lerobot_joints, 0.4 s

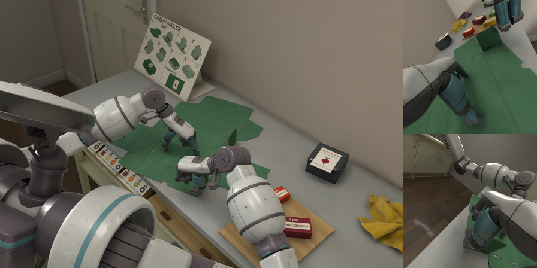R joints 61 49 -34 122 89 -70 -35, 561 -101 50, 2 21 -98, 10 97 21, 2, tips 24 29 133, 30 52 80, 8 50 80. L joints 77 25 -41 93 71 -82 -36, 744 11 19, 1 -1 -100, -15 99 -1, 81, tips 22 12 151, 21 -124 154, 9 -54 93. Torso joints 393. Base. Camera -271 -556 1059, 70 34 -63, 45 -89 2
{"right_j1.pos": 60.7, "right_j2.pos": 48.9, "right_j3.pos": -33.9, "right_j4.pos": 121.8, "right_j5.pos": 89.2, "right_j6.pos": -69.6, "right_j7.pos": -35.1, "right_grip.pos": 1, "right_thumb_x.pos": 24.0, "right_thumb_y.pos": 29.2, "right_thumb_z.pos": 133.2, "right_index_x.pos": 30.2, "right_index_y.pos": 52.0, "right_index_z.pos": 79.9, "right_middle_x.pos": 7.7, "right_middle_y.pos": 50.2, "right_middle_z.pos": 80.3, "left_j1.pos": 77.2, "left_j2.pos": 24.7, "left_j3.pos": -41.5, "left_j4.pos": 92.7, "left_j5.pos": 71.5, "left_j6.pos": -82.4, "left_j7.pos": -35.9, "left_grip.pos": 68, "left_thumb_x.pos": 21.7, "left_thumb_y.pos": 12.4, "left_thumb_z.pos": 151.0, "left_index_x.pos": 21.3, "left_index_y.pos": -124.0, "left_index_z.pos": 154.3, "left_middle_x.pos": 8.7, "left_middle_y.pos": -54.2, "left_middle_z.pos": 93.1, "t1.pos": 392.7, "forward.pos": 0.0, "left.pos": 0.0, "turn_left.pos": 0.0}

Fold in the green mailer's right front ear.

{"right_j1.pos": 64.6, "right_j2.pos": 46.2, "right_j3.pos": -34.6, "right_j4.pos": 117.5, "right_j5.pos": 89.9, "right_j6.pos": -71.8, "right_j7.pos": -35.8, "right_grip.pos": 1, "right_thumb_x.pos": 23.9, "right_thumb_y.pos": 28.7, "right_thumb_z.pos": 133.5, "right_index_x.pos": 30.1, "right_index_y.pos": 51.6, "right_index_z.pos": 80.3, "right_middle_x.pos": 7.7, "right_middle_y.pos": 50.2, "right_middle_z.pos": 80.3, "left_j1.pos": 75.8, "left_j2.pos": 24.7, "left_j3.pos": -41.9, "left_j4.pos": 91.5, "left_j5.pos": 70.8, "left_j6.pos": -81.1, "left_j7.pos": -37.1, "left_grip.pos": 56, "left_thumb_x.pos": 25.4, "left_thumb_y.pos": 6.4, "left_thumb_z.pos": 152.1, "left_index_x.pos": 23.5, "left_index_y.pos": -109.7, "left_index_z.pos": 156.9, "left_middle_x.pos": 8.8, "left_middle_y.pos": -54.1, "left_middle_z.pos": 93.4, "t1.pos": 391.8, "forward.pos": 0.0, "left.pos": 0.1, "turn_left.pos": 0.0}
